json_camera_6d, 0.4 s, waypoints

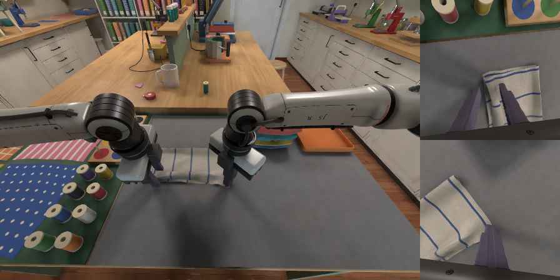R 55 123 470, -3 67 74, 71 54 -46, 0. L -158 107 469, 0 55 83, 0 -83 55, 39. Base. Head 0 46. Camera 1256, 0 -70 -72
{"right": {"position": [0.055, 0.123, 0.470], "rotation": [0.708, -0.508, 0.491, 0.705, 0.539, -0.461], "gripper": 0.000}, "left": {"position": [-0.158, 0.107, 0.469], "rotation": [-1.000, 0.003, -0.004, -0.005, -0.834, 0.552], "gripper": 0.039}, "base": [0.000, 0.000, 0.000], "head": [-0.001, 0.798]}

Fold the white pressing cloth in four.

{"right": {"position": [0.055, 0.124, 0.471], "rotation": [0.708, -0.507, 0.491, 0.705, 0.539, -0.461], "gripper": 0.000}, "left": {"position": [-0.158, 0.108, 0.466], "rotation": [-1.000, 0.003, -0.004, -0.004, -0.826, 0.564], "gripper": 0.039}, "base": [0.000, 0.000, 0.000], "head": [-0.001, 0.800]}
